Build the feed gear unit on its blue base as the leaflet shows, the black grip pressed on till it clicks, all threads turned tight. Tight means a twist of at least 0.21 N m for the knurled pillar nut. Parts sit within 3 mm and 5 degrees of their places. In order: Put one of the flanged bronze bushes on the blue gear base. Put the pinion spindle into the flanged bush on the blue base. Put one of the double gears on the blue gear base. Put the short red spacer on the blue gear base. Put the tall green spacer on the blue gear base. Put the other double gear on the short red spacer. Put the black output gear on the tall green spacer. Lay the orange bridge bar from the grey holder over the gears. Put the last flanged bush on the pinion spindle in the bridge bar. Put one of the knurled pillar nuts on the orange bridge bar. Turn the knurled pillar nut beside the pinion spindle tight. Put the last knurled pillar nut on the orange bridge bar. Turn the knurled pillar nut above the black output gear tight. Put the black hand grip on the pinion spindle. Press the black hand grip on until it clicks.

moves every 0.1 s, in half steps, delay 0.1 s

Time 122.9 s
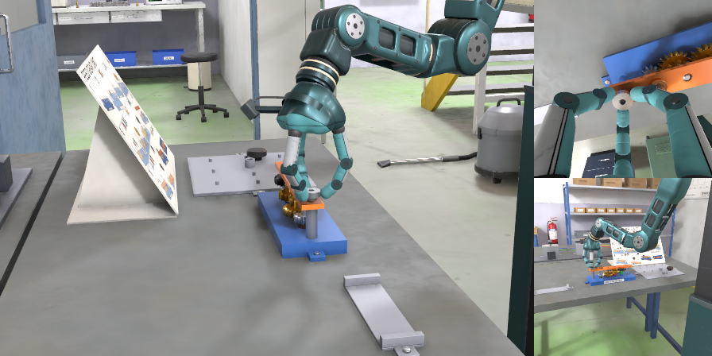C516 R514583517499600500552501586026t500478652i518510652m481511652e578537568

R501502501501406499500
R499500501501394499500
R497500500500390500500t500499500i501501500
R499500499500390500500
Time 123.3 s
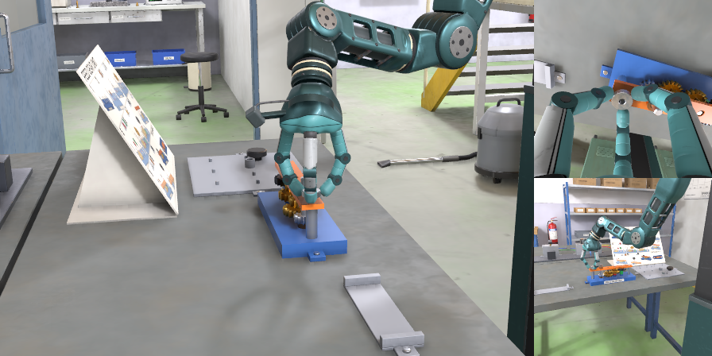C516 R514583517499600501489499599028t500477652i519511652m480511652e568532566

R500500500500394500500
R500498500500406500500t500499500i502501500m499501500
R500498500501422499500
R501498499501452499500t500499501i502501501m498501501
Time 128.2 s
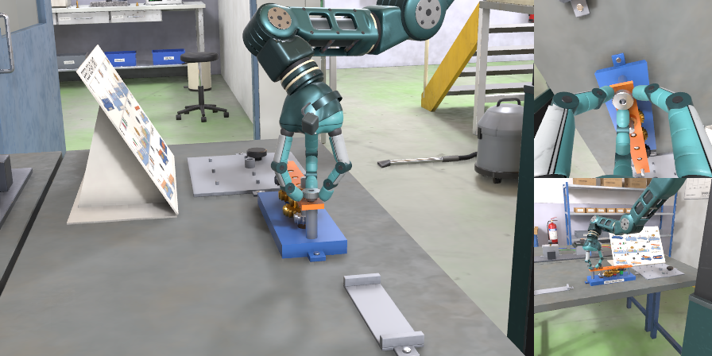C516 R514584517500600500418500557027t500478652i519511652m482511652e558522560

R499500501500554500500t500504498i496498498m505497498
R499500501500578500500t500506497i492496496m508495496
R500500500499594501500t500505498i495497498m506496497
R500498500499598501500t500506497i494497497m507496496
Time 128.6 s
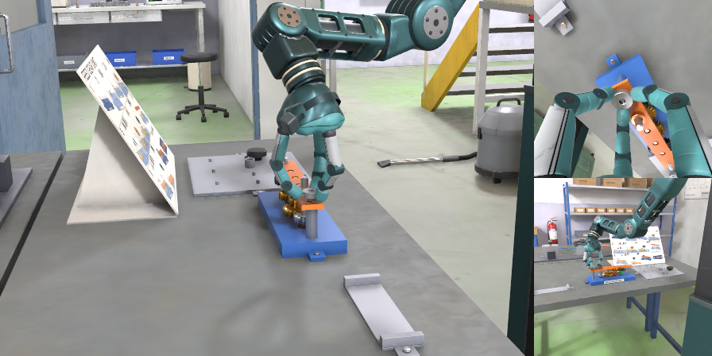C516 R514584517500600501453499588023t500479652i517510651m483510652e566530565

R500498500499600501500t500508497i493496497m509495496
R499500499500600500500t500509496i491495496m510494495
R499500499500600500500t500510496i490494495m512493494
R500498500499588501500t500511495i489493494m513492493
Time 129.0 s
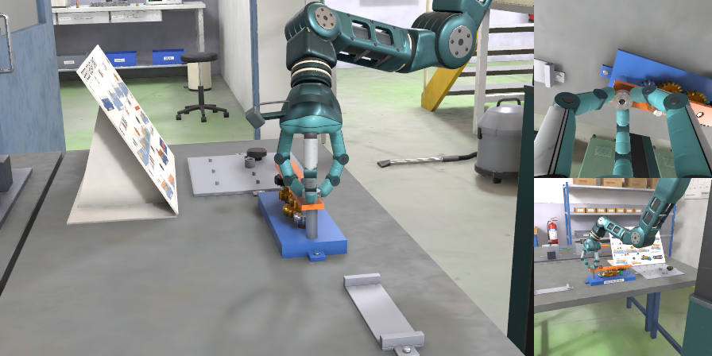C516 R514584517500600501526499597023t500480652i516509651m483510652e576536568

R499498499499570501500t500511495i488493494m514491492
R499498499499540501500t500509496i491494495m512493494
R499498499499514501500t500508497i492495496m510494495
Rt500509496i490494495m512493494
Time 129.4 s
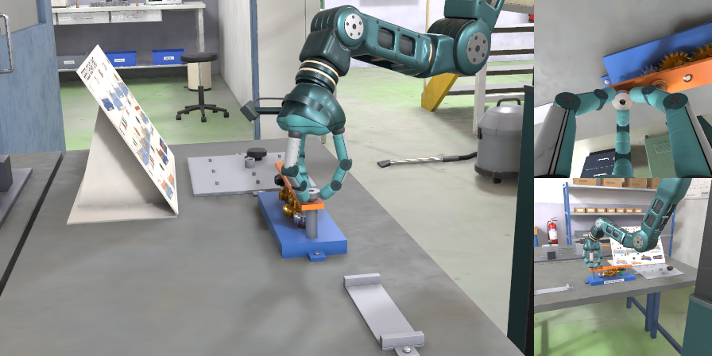C516 R515584517499600500564501577022t500480652i516509651m483510652e579538568

Rt500510495i489493494m513492492
Rt500508496i491495495m511493494
R497498500500498500500t500503499i497498499m504498499
R497498500500492500500t500499500i501500500m499500500
R497498500500476500500t500498500i501501500m499501500
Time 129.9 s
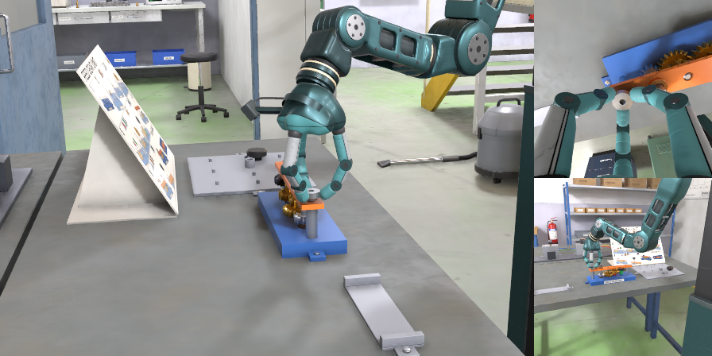C516 R514584517499600500563501578024t500479652i517510651m482510652e579538568

R500500500501454499500t500498500i502501500m499501500
R501502501501428499500t500498500i502501500m499501499
R501502501501406499500
R500500500500396500500t500499500
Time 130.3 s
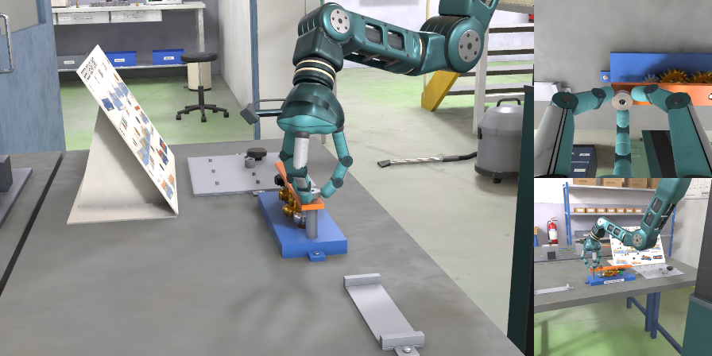C516 R514584517499600500517500599029t500477652i519511651m480511652e574535568

R499500499500394500500t500498500i501501500m499501500
R499500499500394500500i502501501m498501501
R497498500500396500500
R500498500501410499500t500499501
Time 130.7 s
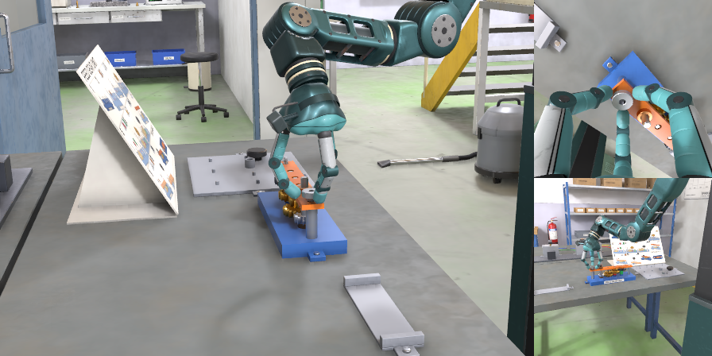C516 R514584517499600500434499575033t500475652i521512652m478512652e562527563

R500498500501426499500
R500500500500458500500
R500500500500486500500
hold
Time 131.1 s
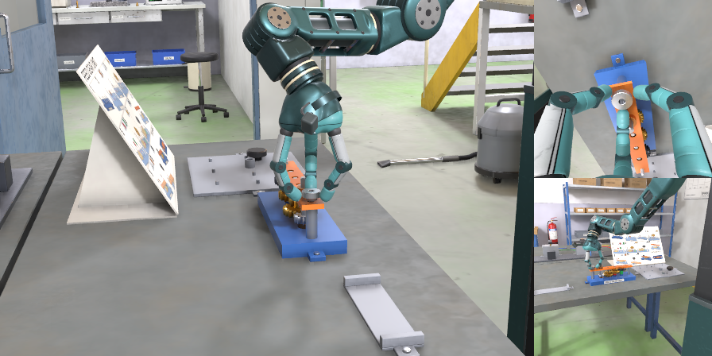C516 R514584517499600500416500555033t500475653i521512652m478513652e557522559

hold
R500500500500504500500t500504500i498499500m502499500
Rt500506500i496498500m504498500
R500500500500504500500
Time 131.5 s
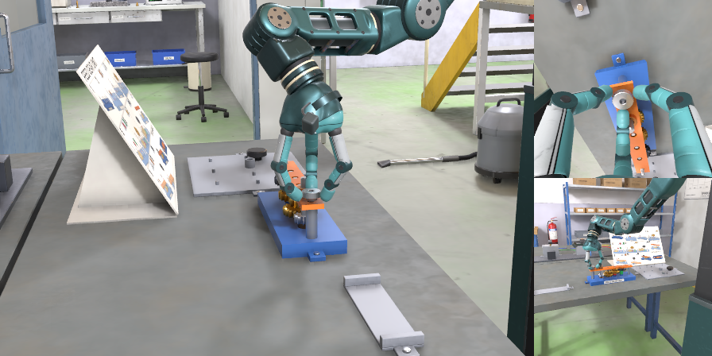C516 R514584517499600500417500556029t500478653i520511652m480512652e557522559

R500500500500510500500t500501500i499500500m501500500
R499500501500530500500t500506497i494497497m506497497
R499500501500554500500t500510496i489494495m510494495
R499500501500576500500t500507496i492495496m507496496
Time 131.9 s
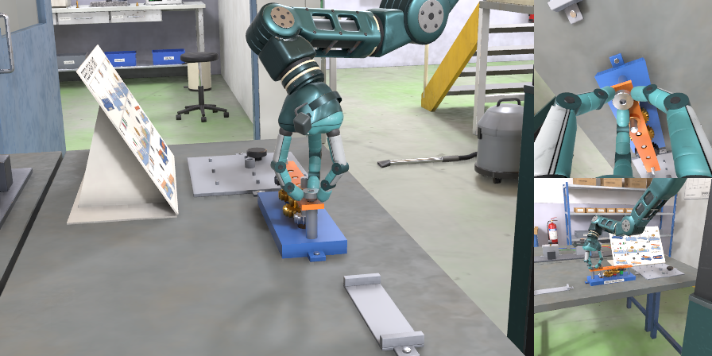C516 R514584517500600500432499573023t500480652i517510652m483510651e560525562

R499500501499592501500t500508496i492495496m507496496
R499500501499598501500t500509496i491495496m508495496
R500498500499600501500i491494495m509495496
R500498500500600500500t500511495i489493494m510494495
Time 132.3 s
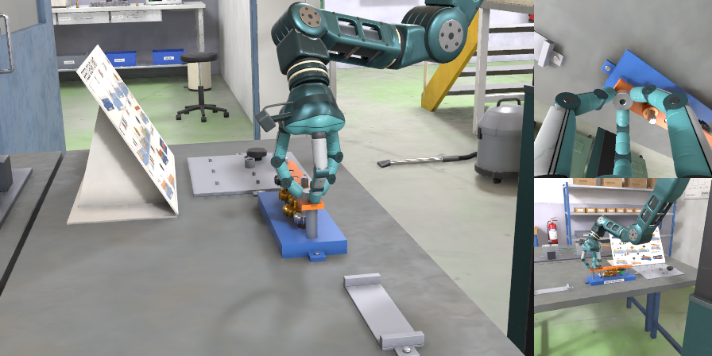C516 R514584517500600500507500600022t500480652i517510651m483510651e571534567

R499500501500598500500t500512495i487492493m512493494
R500500500499588501500i487492493m512492494
R500498500499570501500i487492493
R499498501499540501500t500510495i489493494m510494495
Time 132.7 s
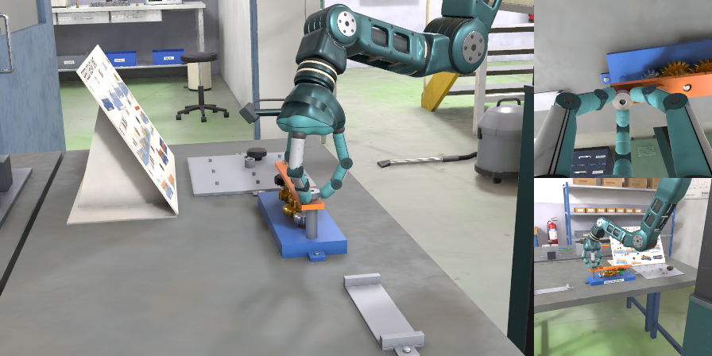C516 R514584517500600500561501579022t500480652i517510651m484510651e579537568

Ri489493495
Ri489493495
Rt500512495i488492494m512493494
Rt500509496i490494495m509494495
Rt500503499i497498499m503498499
R499498501501494499500t500499500i501500500m499500500
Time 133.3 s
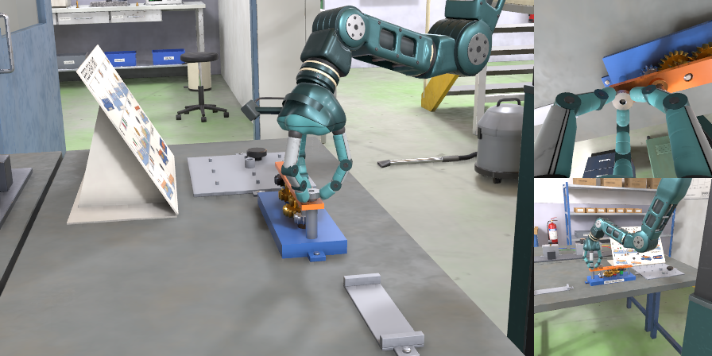C516 R514584517499600500563501578023t500480652i517510652m483510651e579538568

R499498501501476499500t500499500i501501500m499501500
R499500501500454500500t500498500i502501500m499501500
R500502500500428500500t500498500m499501500
R501502501501408499500
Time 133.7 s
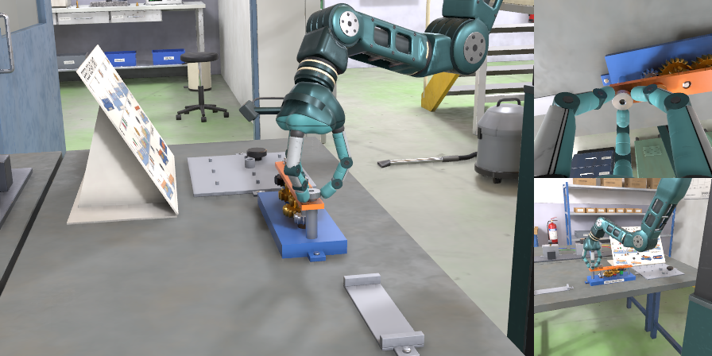C516 R514584517499600500542500591027t500478652i519511652m481511652e576536568

R500500500501398499500
R499500499500396500500t500499500i501501500
R499500499500396500500
R499498501500398500500t500499500i502501500m499501500
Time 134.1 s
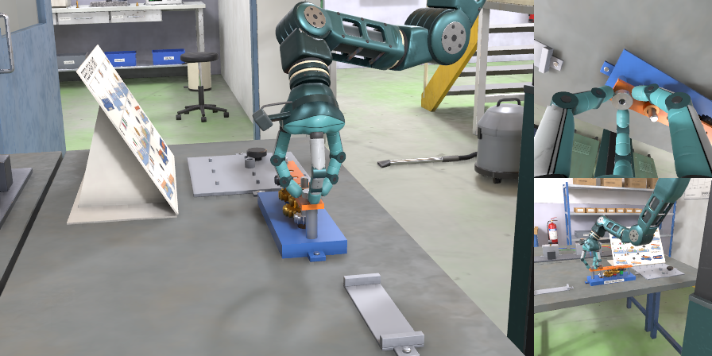C516 R514584517499600500467499595029t500476652i520511652m480511652e565530565

R500498500499408499500t500499500m498501500
R500500500500426497500t500499500
R500500497501458499500t500499500
hold
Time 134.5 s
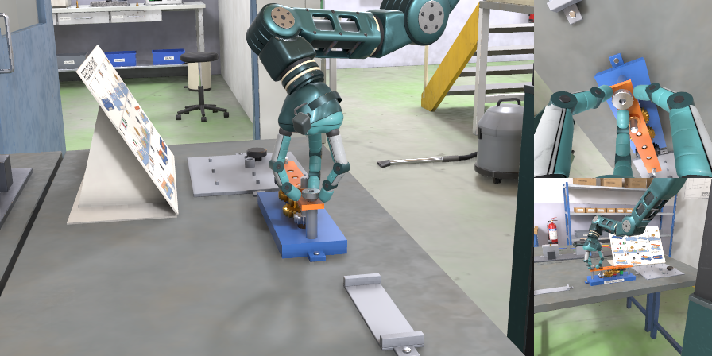C516 R514584517500600500417500557033t500475652i521512652m479512652e557522559

hold
hold
R499500501500502500500t500505500i497498500m503498500
R499500501500504500500
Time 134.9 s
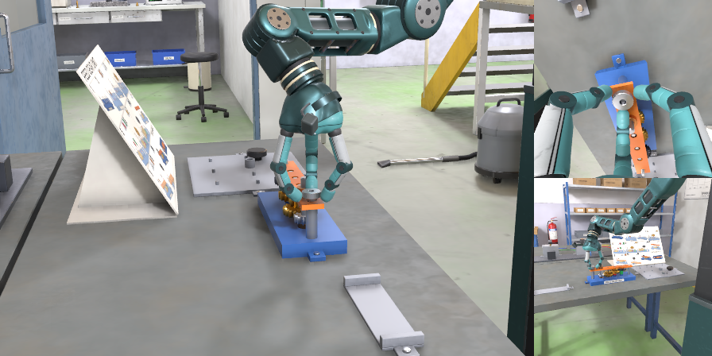C516 R514584517500600500417500556033t500475652i521512652m479512652e557521559

R500500500500506500500t500505500i497498500
R500500500500510500500t500499500i497498501m503498501
R500500500500530500500t500504498i496498498m503498498
R499500501499552501500t500508496i491495495m509495495
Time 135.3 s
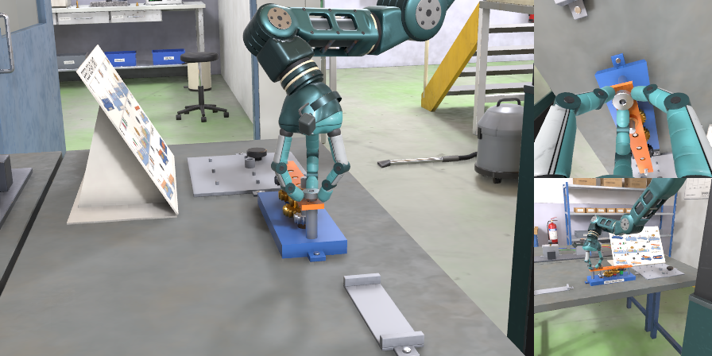C516 R514584517500600500422500562026t500478653i518510653m481511653e559523561

R501500501499574501500t500509496i491495494m510494494
R501500501500592500500t500509497i491495496
R500498500500598500500t500509497i491495496m510494496
R500498500500598500500t500511496i489494495m512493495
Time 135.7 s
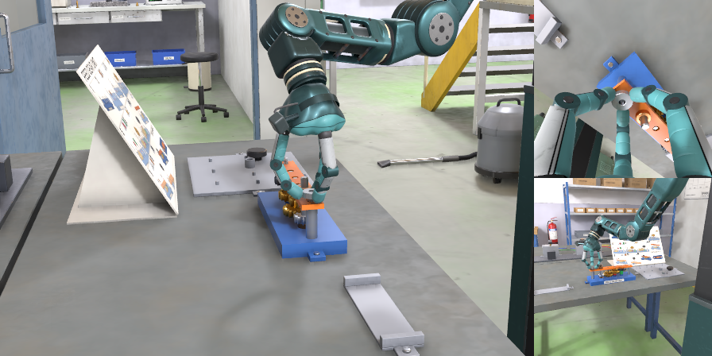C516 R514584517500600500471500596023t500480652i516509651m483510651e568532566

R501500501499598501500t500512495i488493494m514492493
R500500500499596501500i487493493m515492492
R500500500500584500500
R500498500500568500500
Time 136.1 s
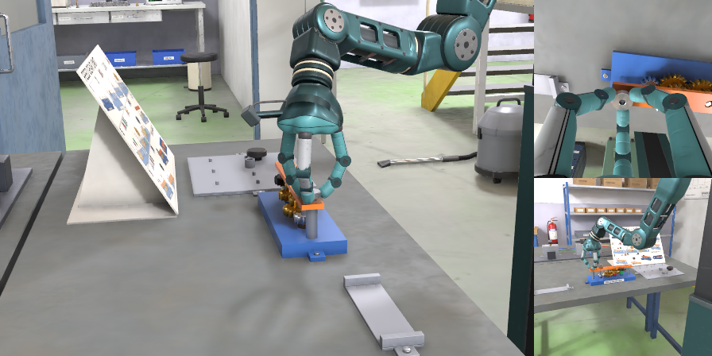C516 R514584517500600500541500591022t500481652i516509651m482510652e577537568

R500498500499540501500t500508496i492496496m510494495
hold
R500498500500502500500
hold
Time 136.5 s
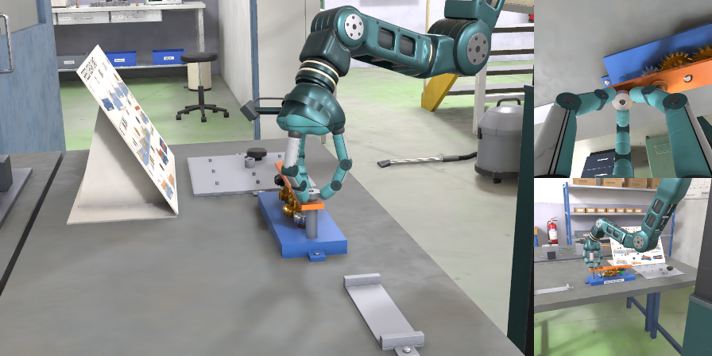C516 R514584517499600499562501578022t500481652i516509651m482510652e579538568

hold
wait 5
R500498500500498500500t500504498i496498498m505497498
R500498500500494500500t500499500i499500500m501500500
R500498500500478500500i501500500m499500500
